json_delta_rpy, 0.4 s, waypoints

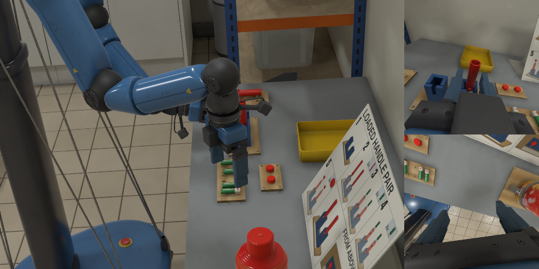R 476 -432 225, 1 0 -100, 47 -88 0, 94. L 489 -11 117, 98 0 -20, 0 -100 0, 36. Base. Camera 509 -1600 1075, -6 84 -54, 100 2 -8

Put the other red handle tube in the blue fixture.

{"right": {"position": {"x": -0.1, "y": 0.5, "z": 0.6}}, "left": {"position": {"x": -15.5, "y": 56.7, "z": 5.5}, "rotation": {"roll": 0.0, "pitch": 19.1, "yaw": 0.0}}}
